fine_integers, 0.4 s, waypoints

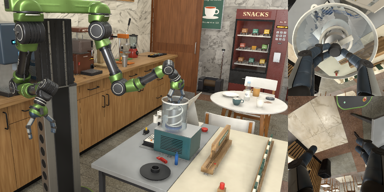R 269 -284 1032, 18 0 -98, 3 100 1, 100, tips 0 -59 145, 12 58 147, -12 58 146. L 493 500 1090, -2 -3 -100, 44 90 -3, 24, tips 0 20 144, 12 -22 146, -12 -20 146. Base. Camera 1527 -826 1623, -68 68 -29, 70 71 3
26862,-28358,103167,459,29625,54,9981,0,-5903,14546,1152,5805,14672,-1151,5770,14643,49332,49988,108999,-7095,-30494,444,2364,0,1980,14407,1152,-2168,14620,-1151,-2020,14558,0,0,0

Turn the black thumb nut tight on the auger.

26864,-28412,103157,459,29617,56,10096,0,-6011,14547,1152,5849,14652,-1151,5841,14648,49406,50079,109098,-9995,-29707,468,984,0,576,13905,1151,-770,14205,-1151,-793,14156,-17,-11,4
